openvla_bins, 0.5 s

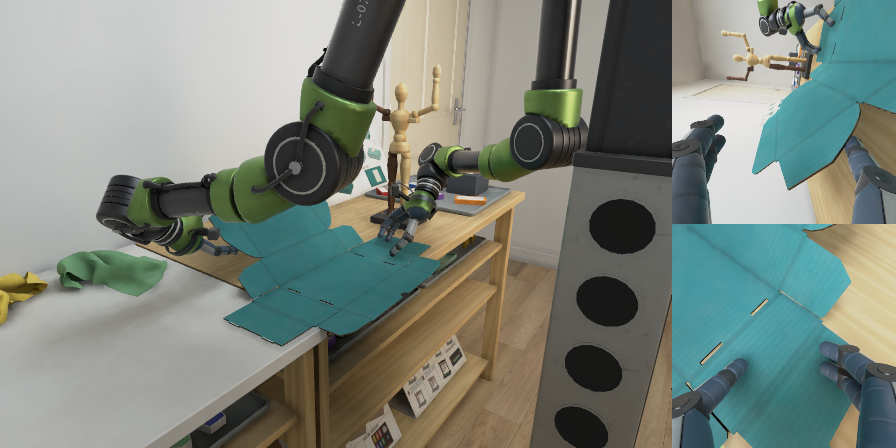R 134 45 1143, -58 78 25, -12 -38 92, 77, tips 0 -48 145, 12 46 146, -12 46 145. L -215 -15 931, 53 -23 82, -2 96 28, 126, tips 0 74 146, 12 -71 147, -12 -71 147. Base. Camera 436, -1 -95 -32

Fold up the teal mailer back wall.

128 128 128 128 128 128 153 128 129 129 128 128 128 128 128 129 165 121 89 137 160 130 255 128 128 128 128 128 128 128 128 128 128 128 128
